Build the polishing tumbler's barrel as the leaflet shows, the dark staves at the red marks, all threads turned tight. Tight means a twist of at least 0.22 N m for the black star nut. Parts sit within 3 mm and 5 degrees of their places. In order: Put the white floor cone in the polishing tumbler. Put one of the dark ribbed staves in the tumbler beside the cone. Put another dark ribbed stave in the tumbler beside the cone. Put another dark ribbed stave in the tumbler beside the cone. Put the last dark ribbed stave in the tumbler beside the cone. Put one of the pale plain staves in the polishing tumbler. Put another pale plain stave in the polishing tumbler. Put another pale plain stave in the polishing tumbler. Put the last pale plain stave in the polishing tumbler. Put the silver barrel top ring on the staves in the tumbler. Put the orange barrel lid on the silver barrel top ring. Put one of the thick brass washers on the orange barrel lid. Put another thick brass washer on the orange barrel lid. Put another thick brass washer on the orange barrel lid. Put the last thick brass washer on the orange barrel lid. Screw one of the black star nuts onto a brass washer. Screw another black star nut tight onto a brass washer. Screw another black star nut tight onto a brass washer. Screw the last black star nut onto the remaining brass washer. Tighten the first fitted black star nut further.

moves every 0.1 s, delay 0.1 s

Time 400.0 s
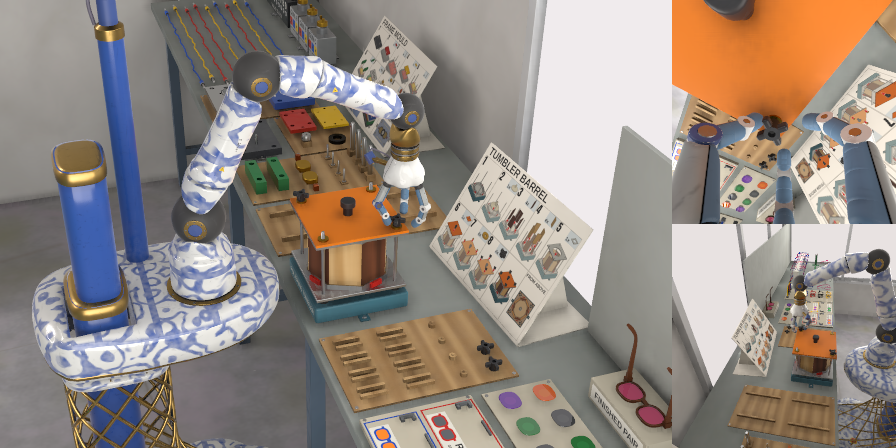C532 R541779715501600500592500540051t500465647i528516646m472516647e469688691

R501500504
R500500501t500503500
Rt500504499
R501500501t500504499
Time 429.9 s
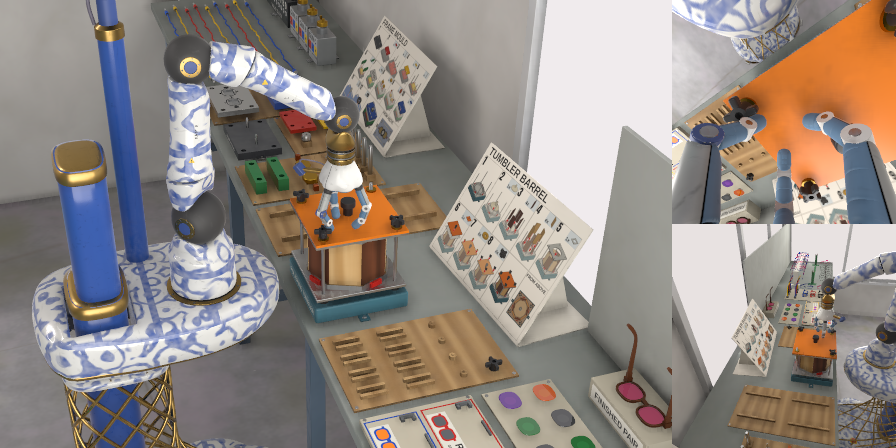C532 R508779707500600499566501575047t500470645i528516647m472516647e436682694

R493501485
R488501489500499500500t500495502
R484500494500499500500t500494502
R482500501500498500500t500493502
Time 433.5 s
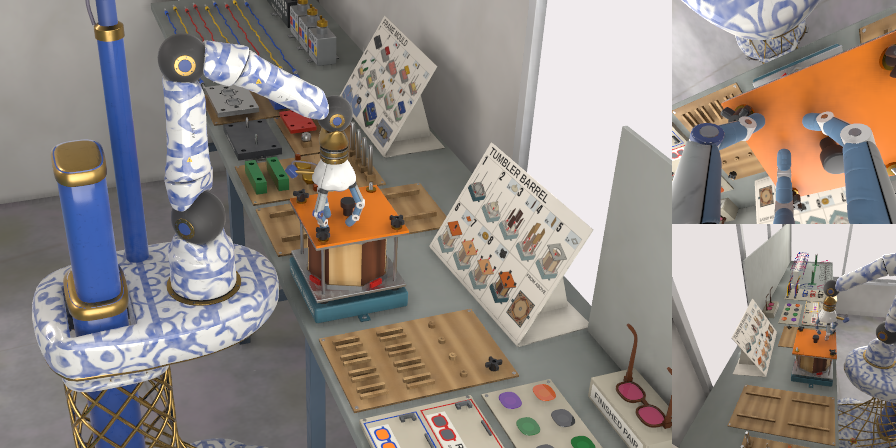C532 R505780710500600499553501585049t500468646i528516647m472516647e434682695

R503500484t500499500
R497500484500498500500
R491500486t500495501
R487501489500499500500t500494501
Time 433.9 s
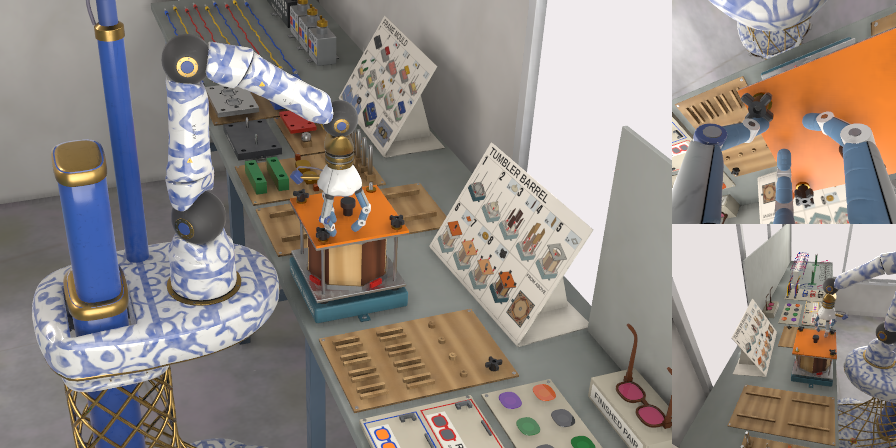C532 R507780704500600500551500586046t500472645i528516647m472516647e435682694

R485501495500499500500t500493502
R486500500500499500500t500497501i497499500m502498500
R492500500t500498501i495498500m504497500
R496500499i496497500m504497500
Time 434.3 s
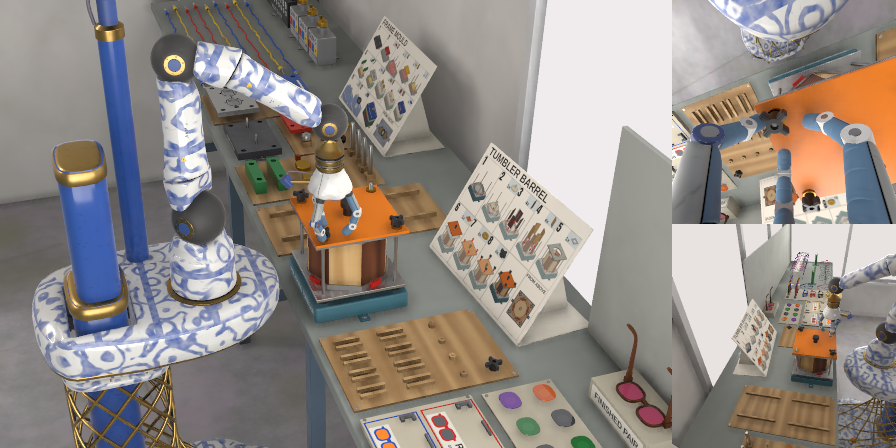C532 R502780701501600500549500587048t500468646i528516647m472516647e428682697

R498500498i496497500m505498500
R498500498i496497500m505498500
R499500498i495498500m505498500
R499499498i495498500m504497500
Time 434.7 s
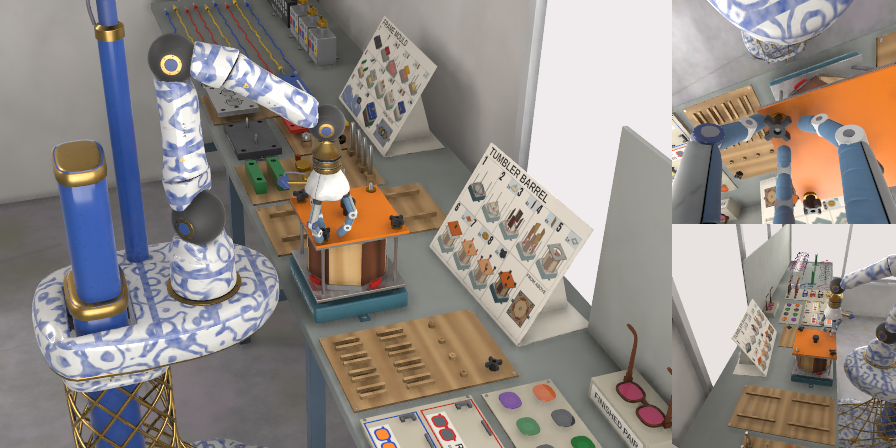C532 R501780700500600500549500587040t500468646i523513647m478513647e428682697

R500499498i495497500m504497500
R500500498i496497500m504497500
R500500498i496497500m505497500
R500500498500503500500i495497500m505497500
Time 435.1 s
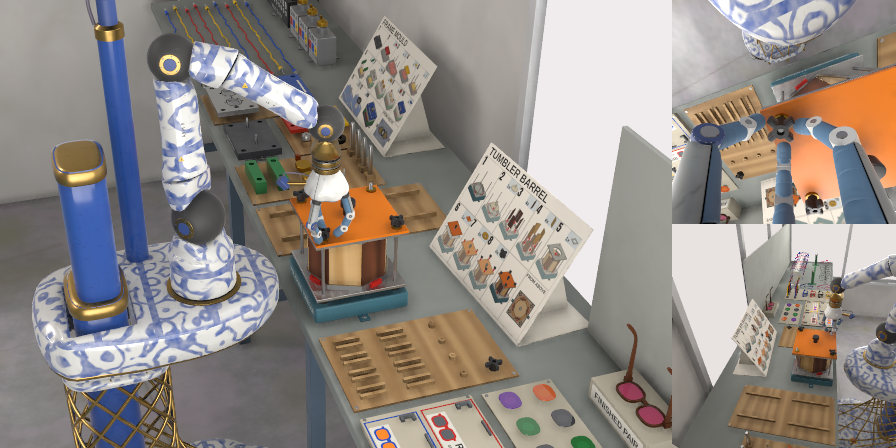C532 R501780699500600500549500587033t500467647i517510647m482510647e427682697

R499500498500518500500i495497500m505497500
R499500497500535500500i495497500m505497500
R499500497500542500500i499499499m505497500e499501509
R499500497500543500500m505497500
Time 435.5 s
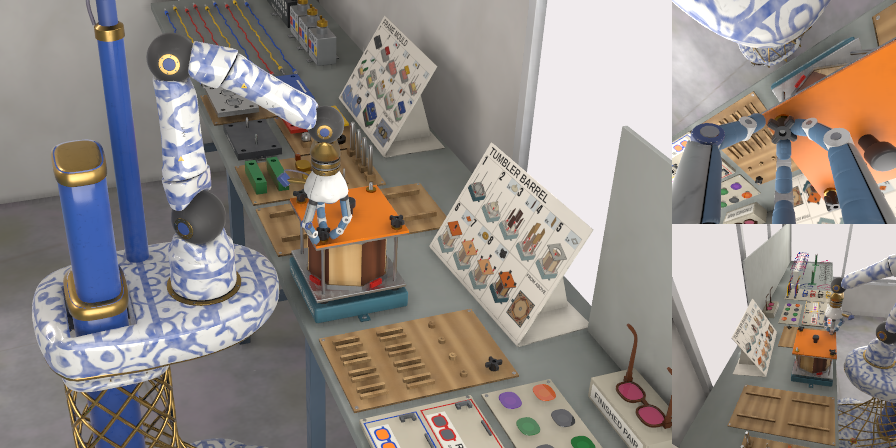C532 R501780698500600500572500570026t500467647i515508648m488507647e427683698

R498500497500544500500t500506499i489495495m507495496
R497500496500544500500t500514496i478491489m515489489
R497500497500543500500t500521492i469486481m523483480
R496500497500543500500t500521490i467485477m522482480e498503514
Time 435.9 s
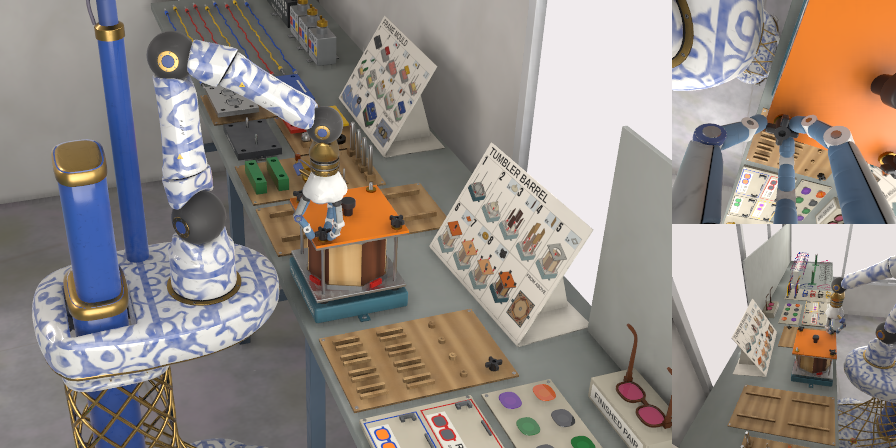C532 R500780697500600500599500510022t500471646i517505648m494509646e426683702

R496500497500544500500m518483484e498504516
R495499499500545500500t500520491i467487477m515483485e498504516
R495499499500544500500i467488478m514482486e498504517
R494499498500544501500i467489479m517480484e498506519
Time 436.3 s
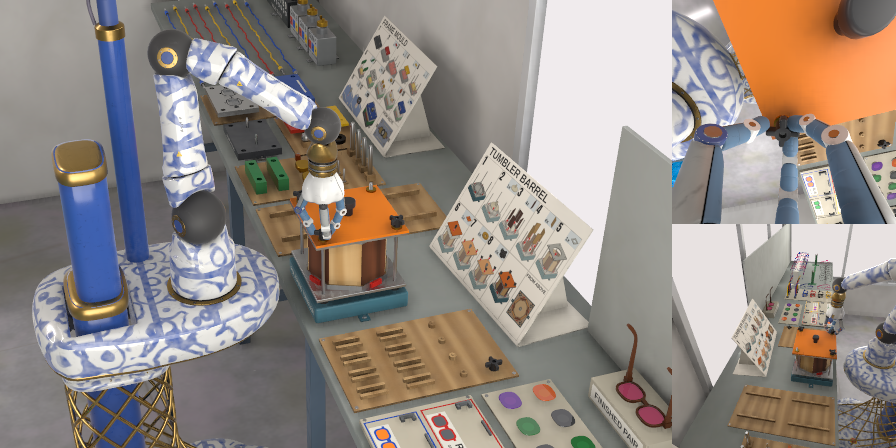C532 R499780697501600500585499447018t500475644i516501647m499510643e425685708

R492498498500543500500t500512495m516480485e497507521
R492498500500540500500t500512495i466495480m509480489e497507522
R493499500501525500500i465499481m504479491e498505515
R495499500501510500500i467500482m505481491
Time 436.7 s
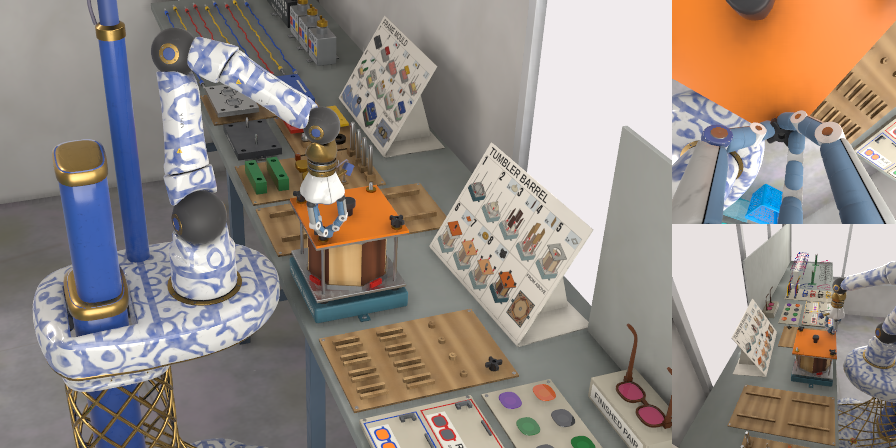C532 R499780697500600499536499407018t500482642i516490644m512510638e425687716

Ri466500482
hold
R496500500501503500500
R495500501501517500500
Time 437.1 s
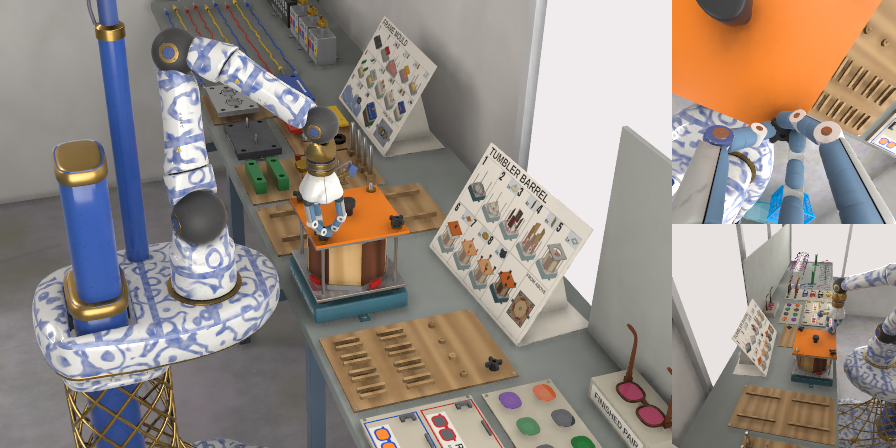C532 R498780697500600499528499404020t500482643i517490644m513510637e425687717

R495500502501533500500
R495500503501540501500i465502482m501482493e503512525
R496500503501539500500e504513527
R498500502500525500500e503508516
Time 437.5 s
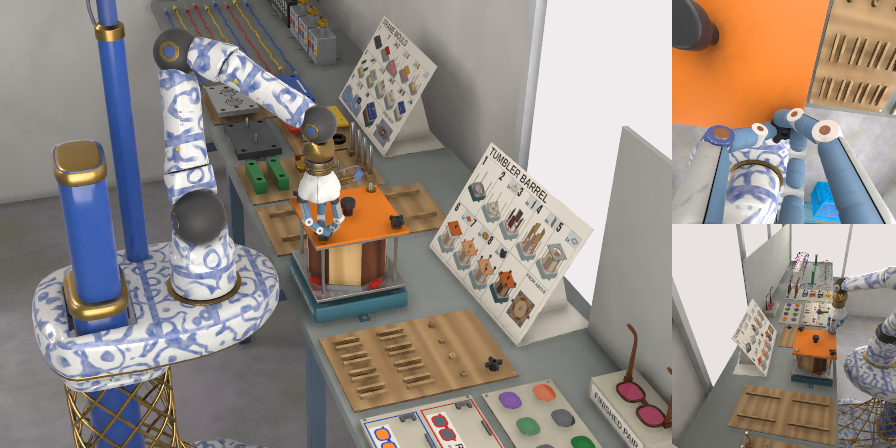C532 R497780698500600499488499401023t500484642i517485643m517508634e425691724

hold
hold
hold
R500500500501518500500
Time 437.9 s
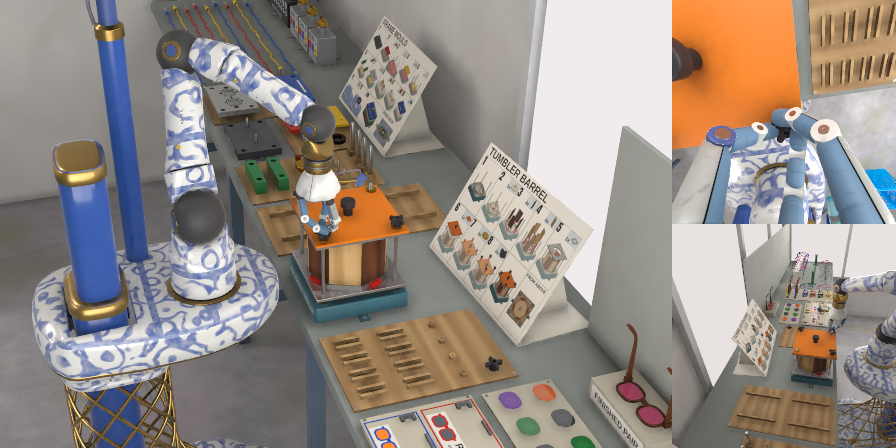C532 R497780698500600499467499405023t500485642i517484642m519507633e425693729

R500500501501535500500
R500500501501540500500e510516526
R500500501501537500500
R500500500500524500500t500504497m496485497
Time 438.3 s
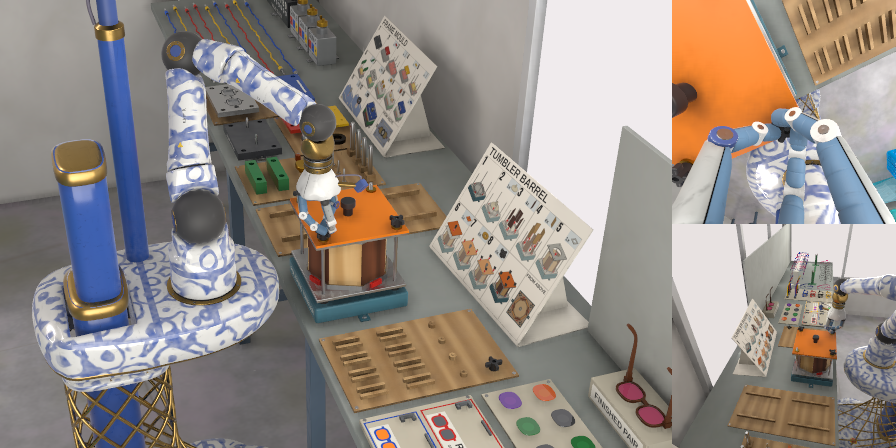C532 R497780699500600499433500425021t500488641i517484642m519507633e427697736

hold
R499501497501503500500
hold
R499501497500505500500
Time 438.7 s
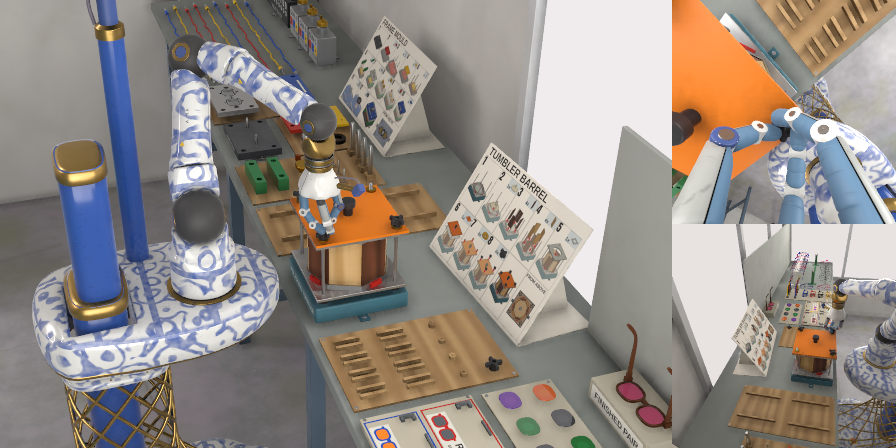C532 R497780700500600499420500440021t500488640i517483642m519506632e428700740

R499501498500519500500
R500501499501534500500e513517521
R500501497501541501500
R500501496501540500500t500499501i467507484m500495498
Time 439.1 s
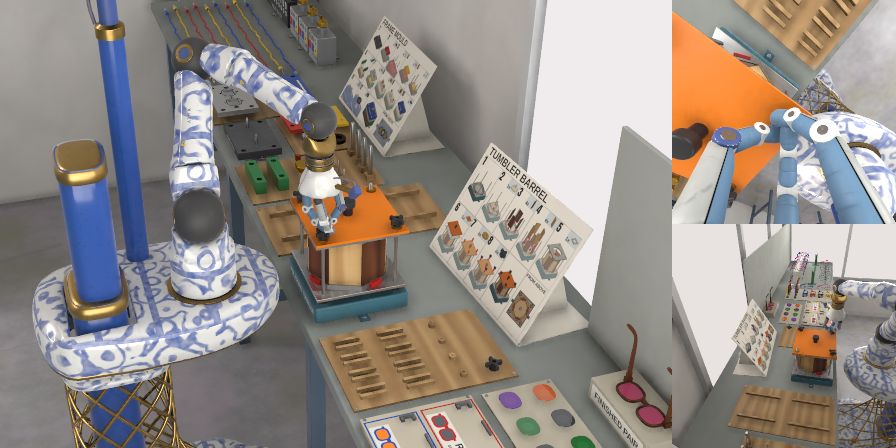C532 R498780701501600499407500462015t500492638i516483641m514497632e430704745

R499501494500526500500t500505500i464505484m505492497
hold
Rt500505500i469507487
Rt500507498i470508487m506488493
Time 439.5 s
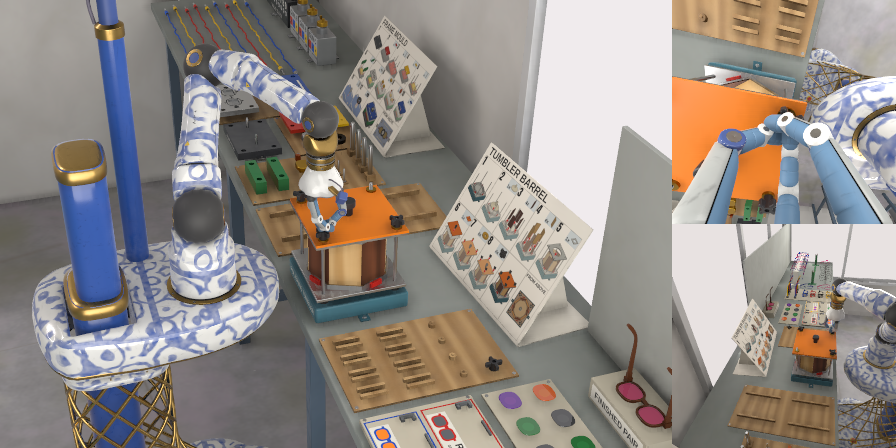C532 R498779702500600499400500499012t500496638i506479638m516499634e434709751

R499504495501503500500i469507486m508487492
R499504495501514500500
R500505495500527501500e515517513
R501505495500533502500i469507483e519521515
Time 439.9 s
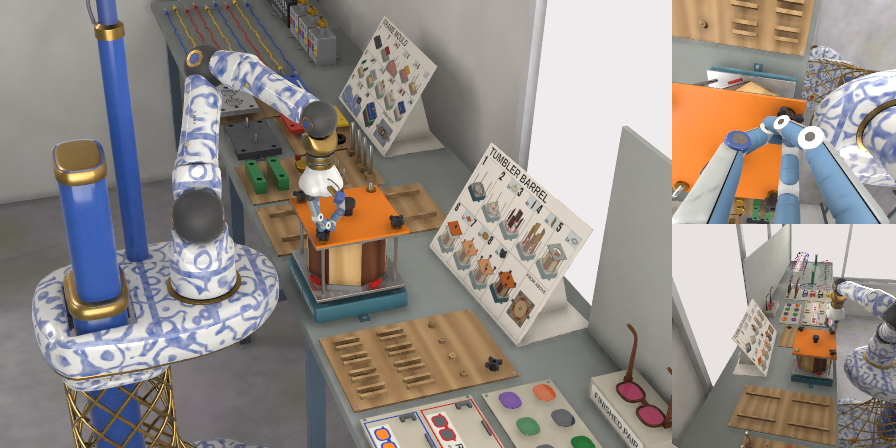C532 R498779702501600500400501509012t500497640i506479640m517499636e435711752

R501505495500531501500t500505497e518519512
R500505495500520501500t500491508i498523506m479503511
hold
hold
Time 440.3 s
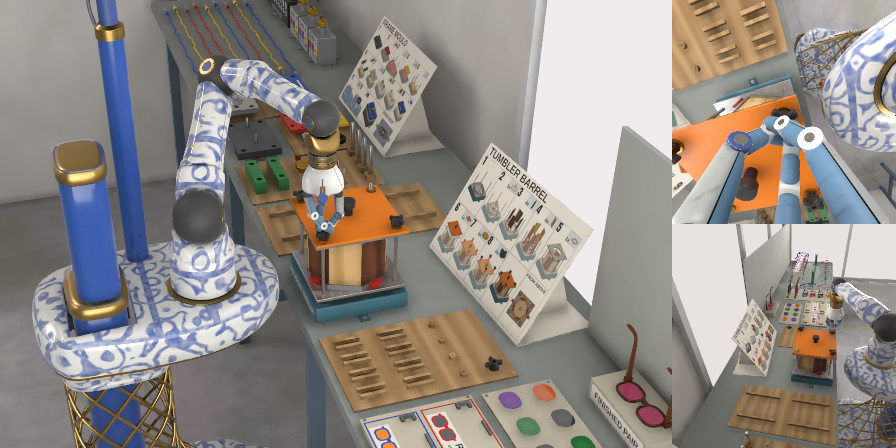C532 R499778702500600499412501548010t500499639i505480641m518500636e440718757

hold
R497506496i499518506m481502510
Rt500483508i504521507m476505511
Rt500474507i514527507m466511511
Rt500468507i521531506m463512510
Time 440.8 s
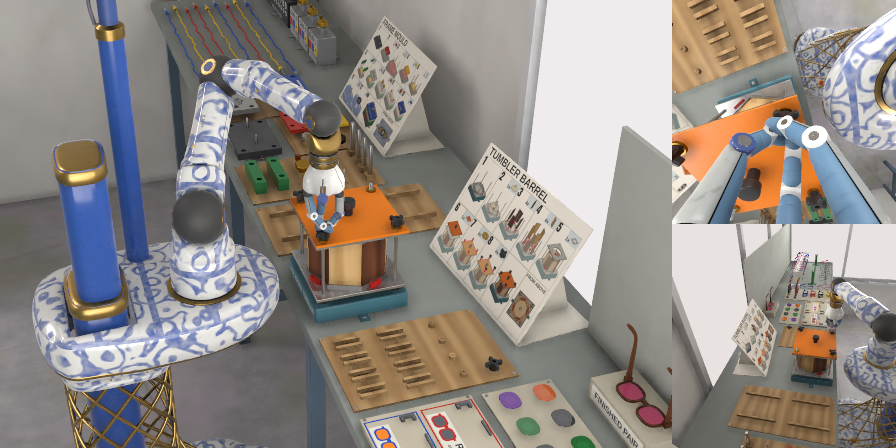C532 R499778701500600499413501549008t500501639i506482640m515504636e441718757

Rt500467508i521531507m463512511
Rt500470510i521531509m467511511
R497507498t500463512i513527509m474506508
Rt500451509i501511503m498496499
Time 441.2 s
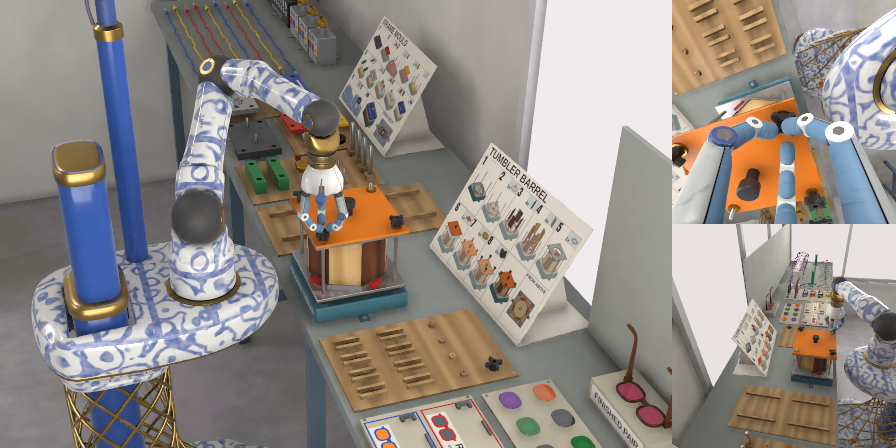C532 R499778700500600499413501549020t500484640i515498639m483515644e441718757

Rt500462510i491506499m516487491
R499506501501500500500t500494500i488503498m523486487
Rt500510499m516491490
Ri490503500m508495496
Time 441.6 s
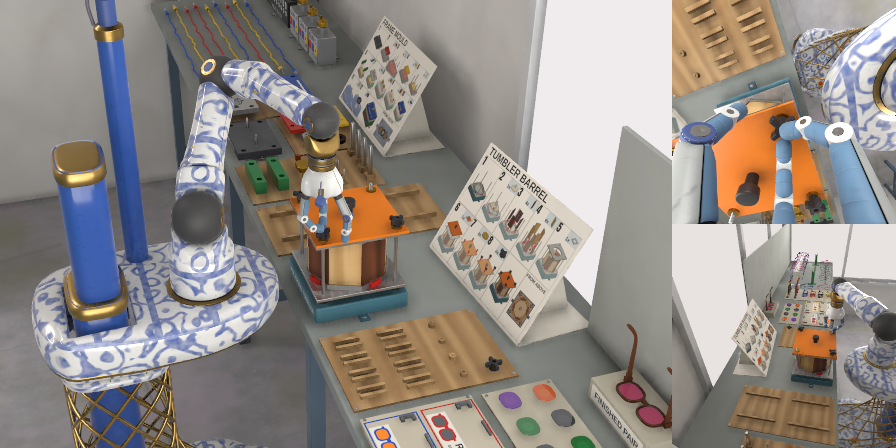C532 R499779700500600499413501550031t500448650i510497635m493503637e441718757

Rt500503500i482498497m515492494
R500503502
Rt500484500i520519512m478515509
Rt500514497i529527510m471521508
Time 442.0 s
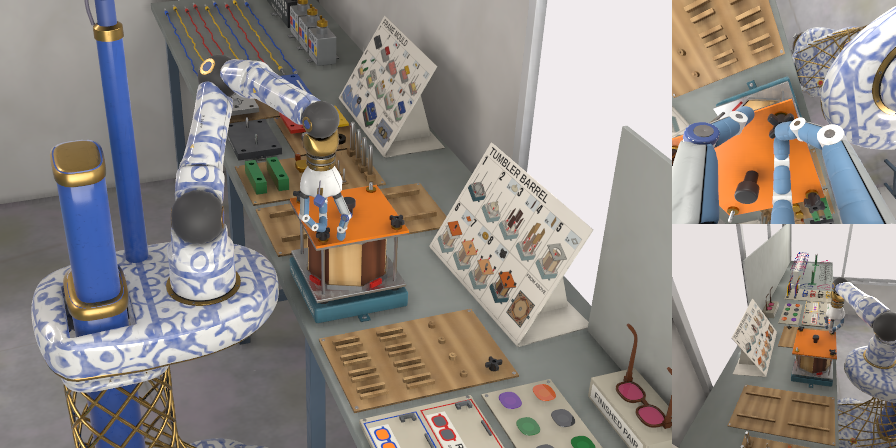C532 R498778700500600499413501550026t500452650i507494638m494500640e441718757

Ri534531510m467523507
Ri537533510m487508502
Ri537534509m500499499
R497506500501496500500i536534508m506496499
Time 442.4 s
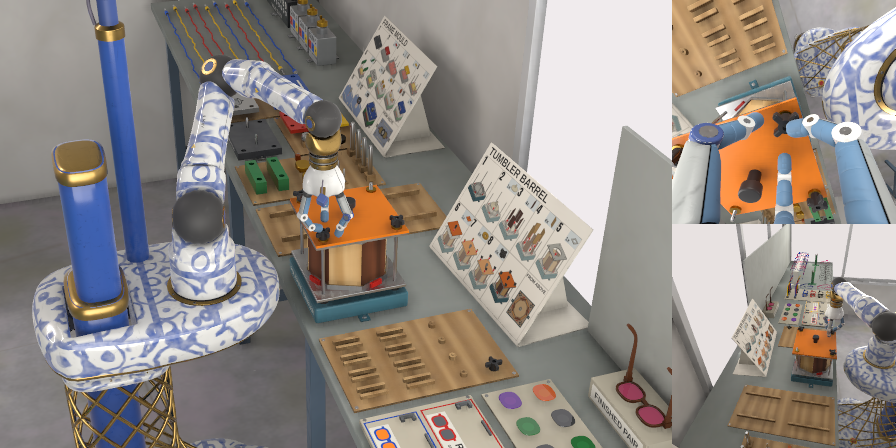C532 R499778700500600499413501550046t500466647i518506638m466521647e441718757

R497508500501481500500i535531507
R497502500501464500500i498498502
R497499499500457500500i483485501m501499500e483475481
R497499498500456500500i479482500
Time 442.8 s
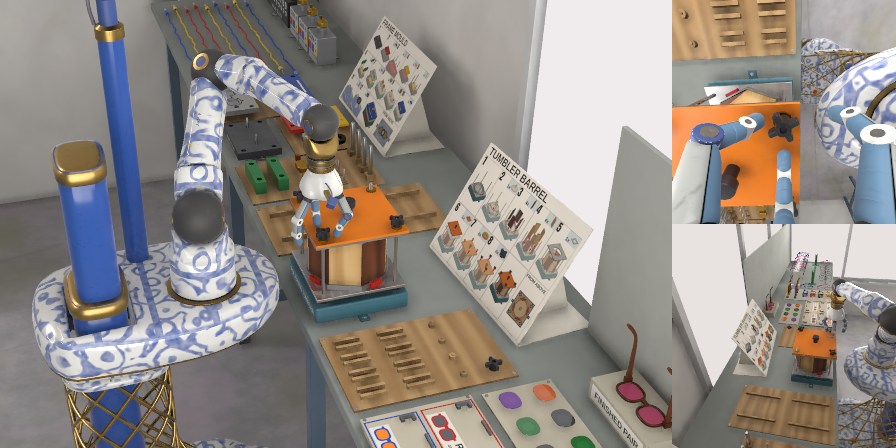C532 R498780700500600500401500515066t500467647i546531648m471517646e437713754

R498500498500457500500
R498500497500457500500e485478476
R498500497500456500500i497498499
R499500498500456500500
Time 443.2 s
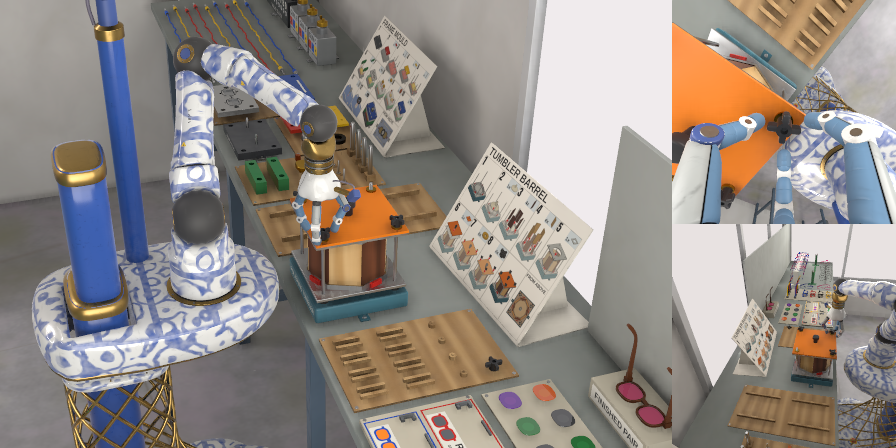C532 R497780699500600500413500450051t500467647i530517647m471517646e431702743

R499500497500457500500e489482474
R500500497500457500500
R500500497500456500500
R500499496500457500500
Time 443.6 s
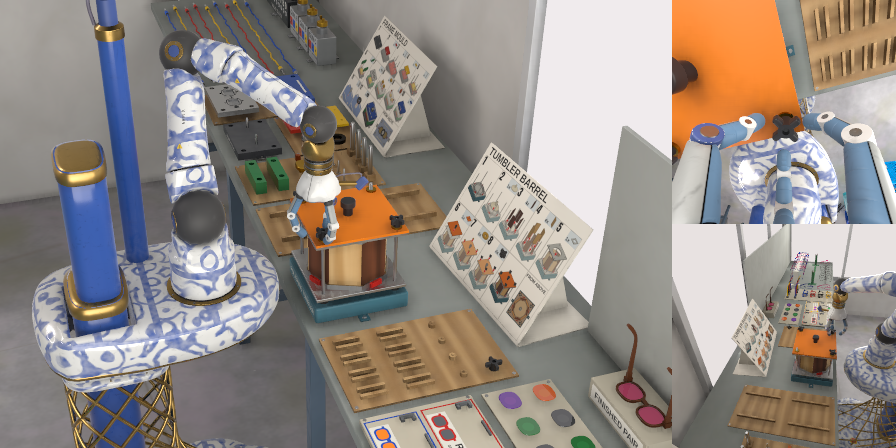C532 R497780698500600500464500407050t500467647i529517646m471517646e426694730

R501500497500456500500e496488475
R502500498500456500500
R502500498500457500500
R503500498500457500500
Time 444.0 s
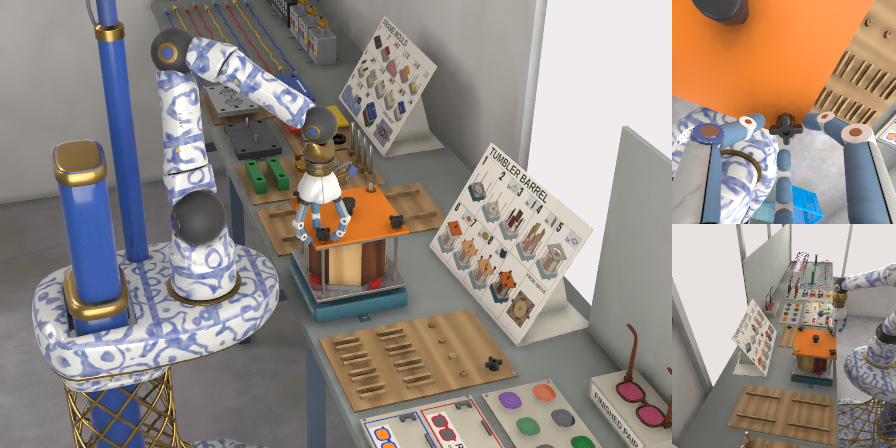C532 R497780697500600500531500405050t500467647i529517646m471517646e425688718

R503500498500457500500
R503500499500457500500e501495485
R503500499500457500500
R503500500500456500500
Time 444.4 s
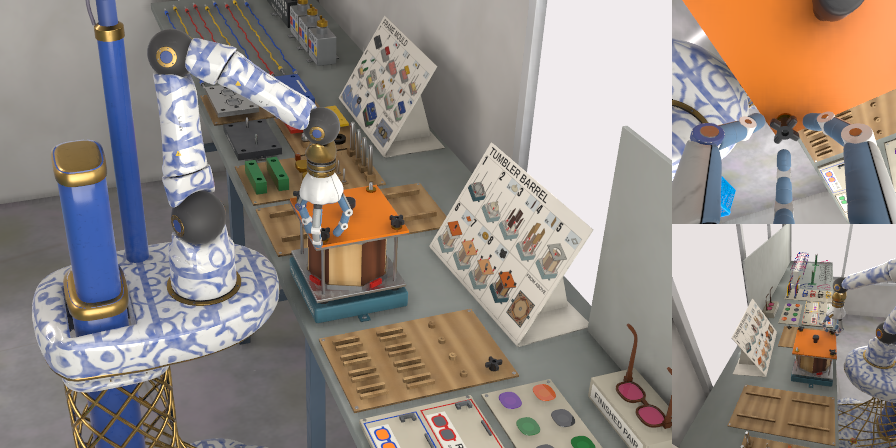C532 R498780696500600500583500444050t500467647i529517646m471517646e425685709

R503500500500456500500
R503500501500456500500
R503500502500457500500
R503500502500457500500
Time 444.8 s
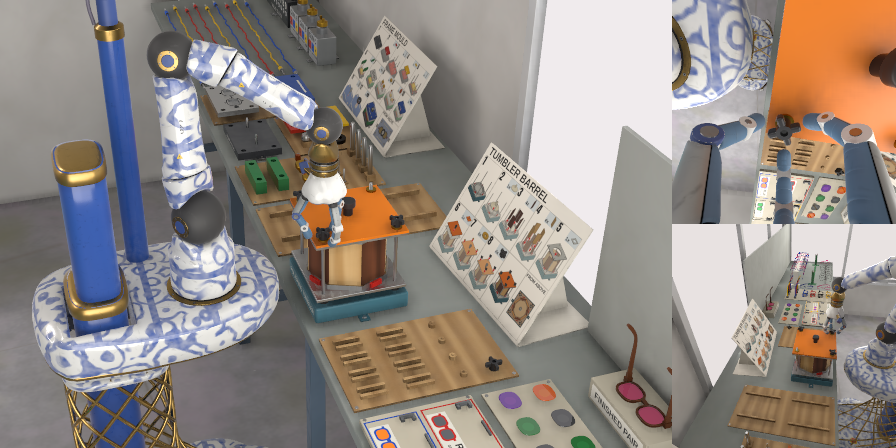C532 R500780697500600500600500509050t500467647i529517646m471517646e426683702

R502500502500457500500
R501500503500457500500e501499497
R501500503500457500500
R501500503500460500500
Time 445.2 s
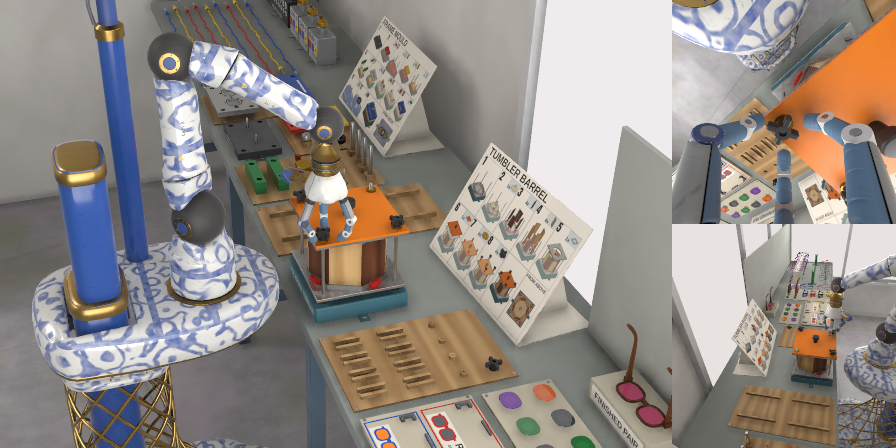C532 R501780698500600500573500569050t500467647i529517646m471517646e427683699

R500500501500475500500
R500499500500491500500
hold
hold
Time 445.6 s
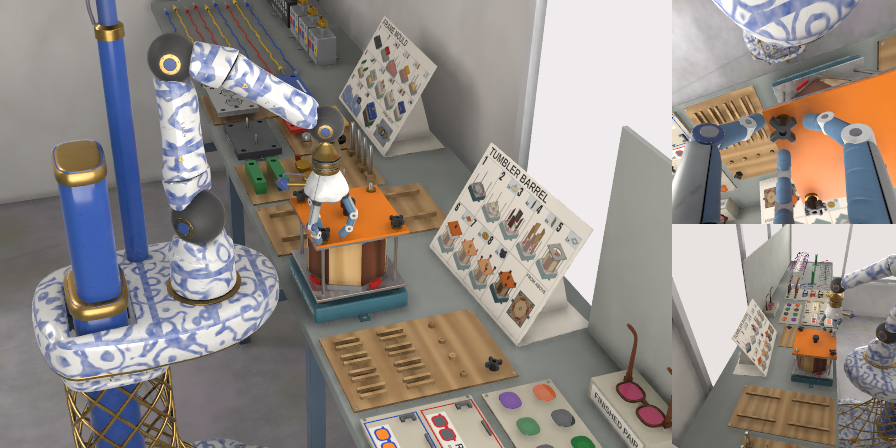C532 R501780698500600500548500588050t500467647i529517646m471517646e428682697

hold
R501499500499499500500
Rt500503500i498499500m502499500
Rt500506500i496498500m504498500
Ri496498500m504498500
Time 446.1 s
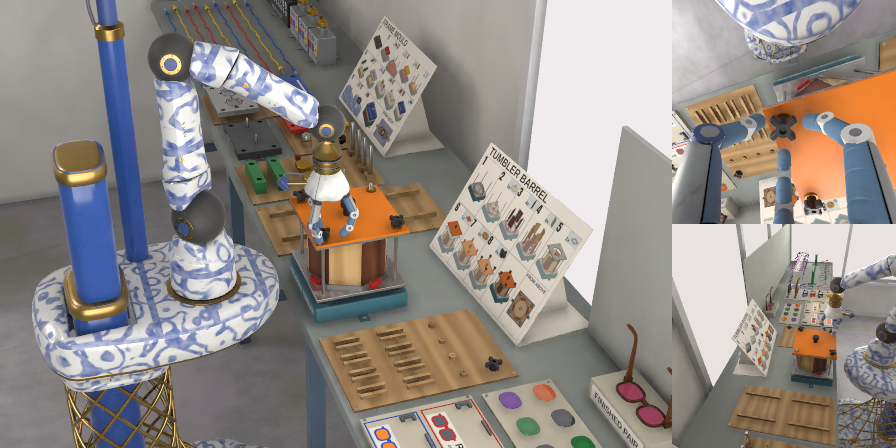C532 R501780698500600499547501588048t500468647i528516646m472516646e428682697

Rt500506500i496498500m504498500
Rt500506500i496498500m504498500
Rt500506500i496498500m504498500
Rt500506500i496498500m504498500
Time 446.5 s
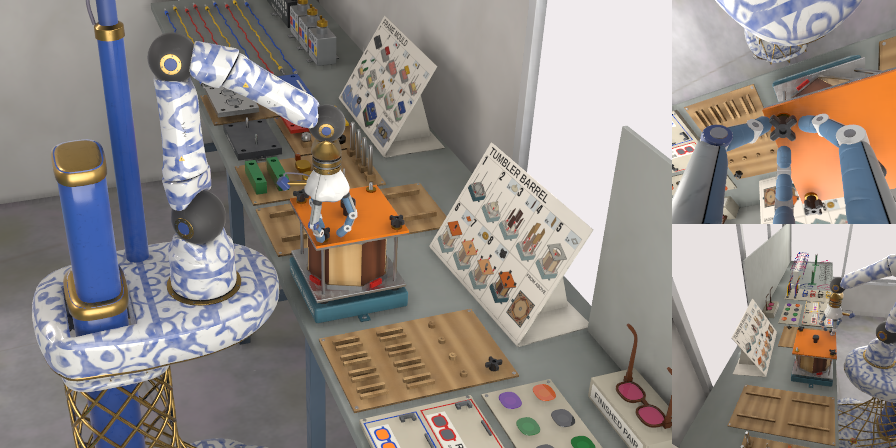C532 R501780698500600499547501588036t500476647i523514646m477514646e428682697

Rt500506500i496497500m504497500
Rt500506500i496497500m504497500
Rt500506499i496497500m504497500
R500499501t500501499i496498500m504498500
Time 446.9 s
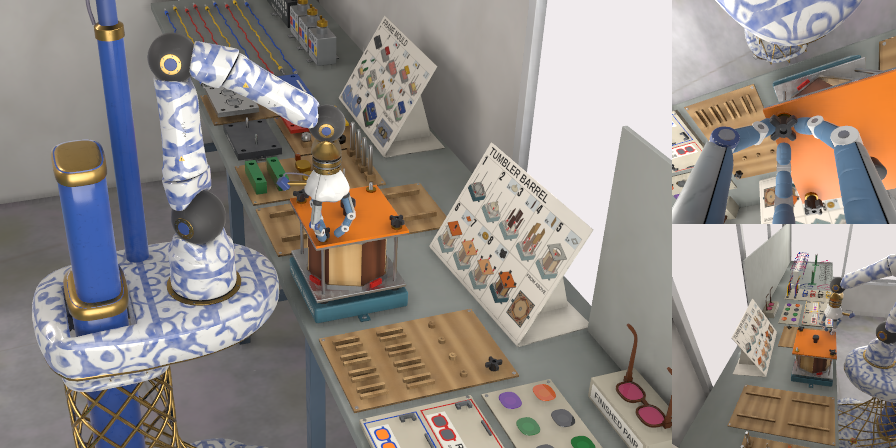C532 R501780698500600499547501588025t500481648i519511647m481511647e428682697

Ri496498500m504498500
Ri496497500m504498500
Ri496497500m504498500
R500500500i498499500m504498500
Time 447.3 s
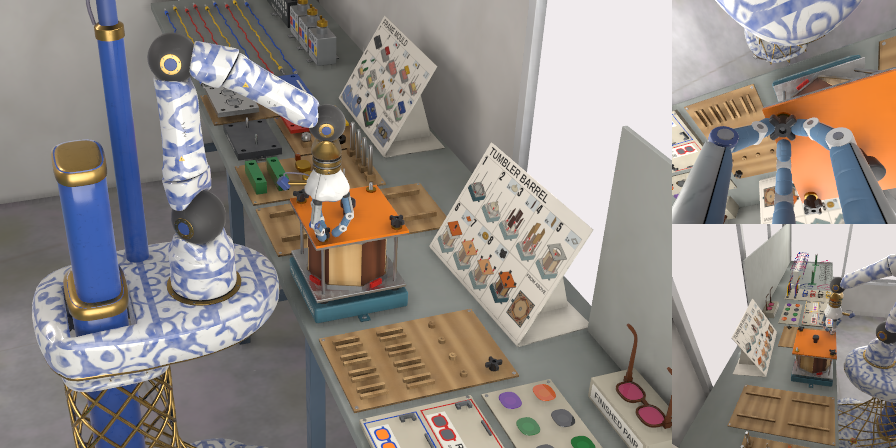C532 R501779698500600499547501588020t500480647i515509647m486508647e428682697

Ri500500499m504497500
Rm505497500
Rm505497500
Rm505497500
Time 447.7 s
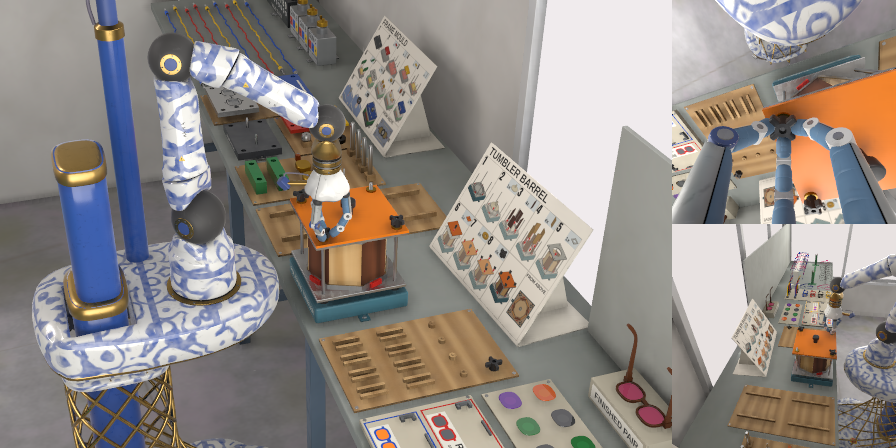C532 R501780698500600499547501588016t500480647i515509647m490505647e428682697

Rm505497500
Rt500506497i494496497m506497496
Rt500515493i484490490m515492488
Rt500522489i475485483m523487480
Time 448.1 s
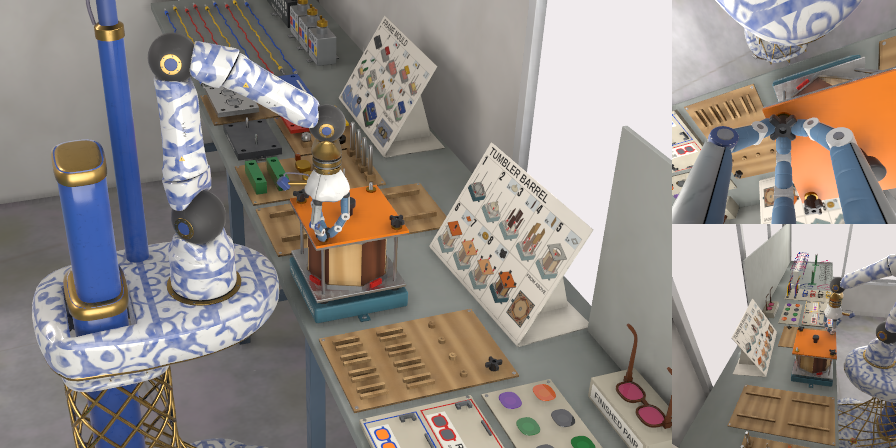C532 R501780698500600499547501588012t500481647i514508646m494503647e428682697

Ri477486484m522488482
R500498500500502500500t500520489i476486483m522488482
R500498500500514499500t500521488i475485482m523487481
R499498499500526499500
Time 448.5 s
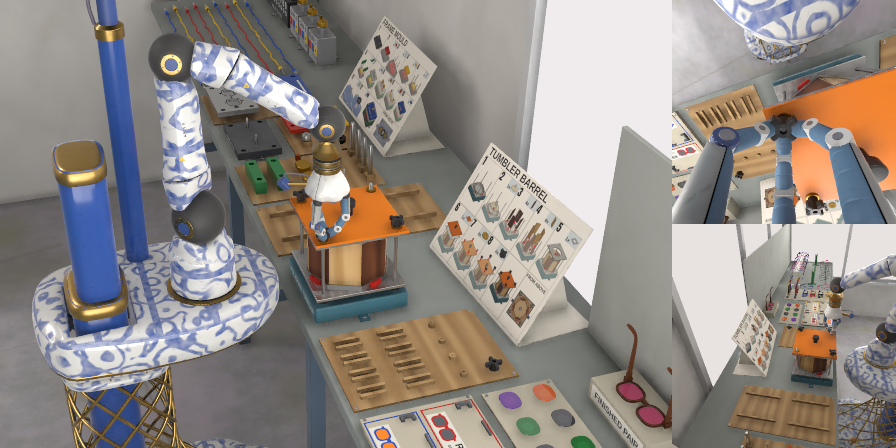C532 R501780698500600499551501586009t500483646i514508645m496503645e428682697

R499498498500532500500
R499499498500533500500
R497499500500533500500t500520489i469489481m517485484
R495498500501532500500i467490481m517485483e496502509
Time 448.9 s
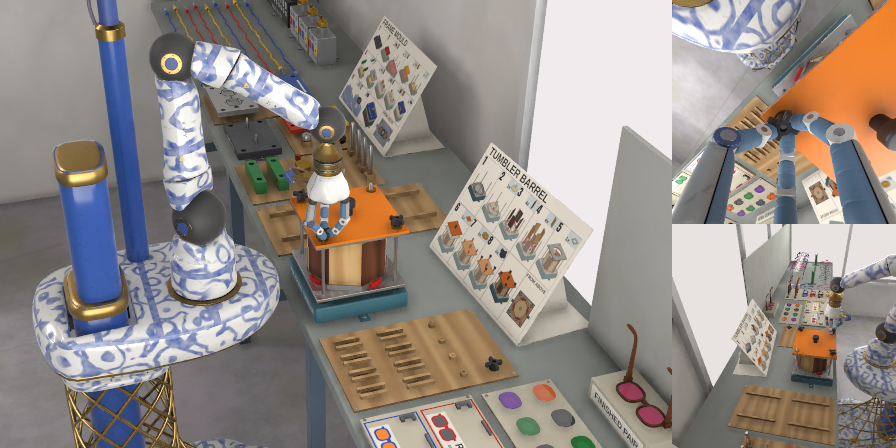C532 R502780697500600499583500555011t500487645i522503646m502504643e428682698

R495498502501521500500
R496498504500509500500i464492480m514484484
Ri464491480m514484483
hold
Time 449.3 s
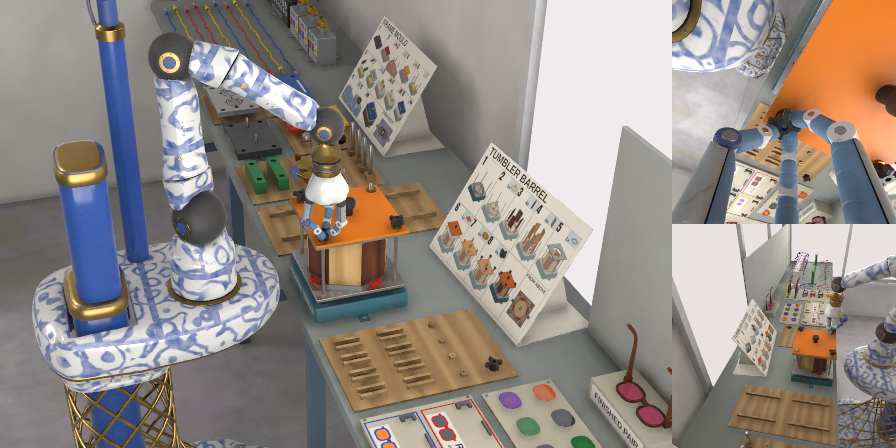C532 R501780696501600499594499534013t500488644i524502646m504505642e427683700

Rt500512493i473490487m512489488
Rt500504498i490497497m504496497
R496499505500502501500t500499500i500501500m499500500
R496499505t500499500i500501500m498501500
Rt500497500i500501500m497500500
Rt500496500i501502500m497500500
Rt500491501i502505500m491502502
Rt500482502i506511499m476509503
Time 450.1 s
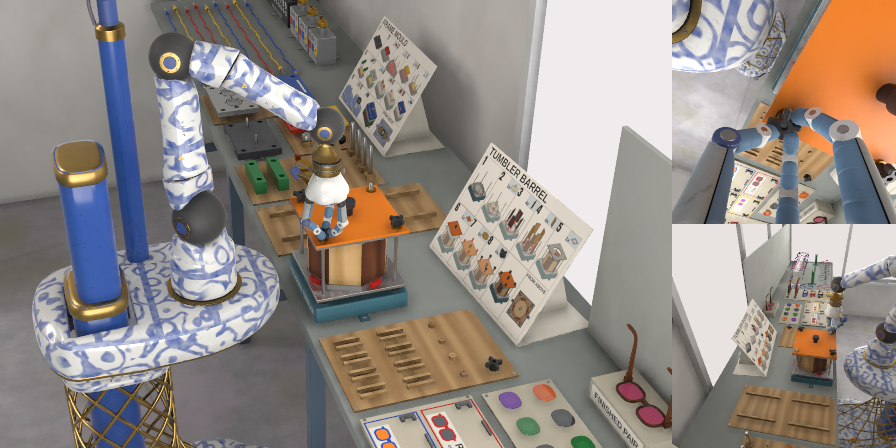C532 R502780696501600499594500534016t500487644i527503647m503508642e427683700

Rt500475503i510515499m465512503
Rt500469503i509516499m473509502
Rt500468503i503509500m487504501
Rt500467504i497502501m498500501
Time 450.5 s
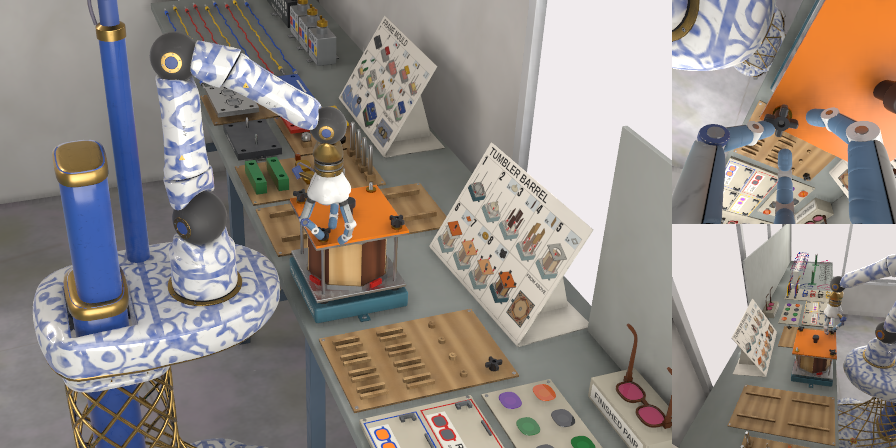C532 R503779696501600499594499534048t500478642i536519646m471518646e427683700

Rt500468505i494497501
Rt500468505i494496501
Rt500483503i496497500
Rt500513501
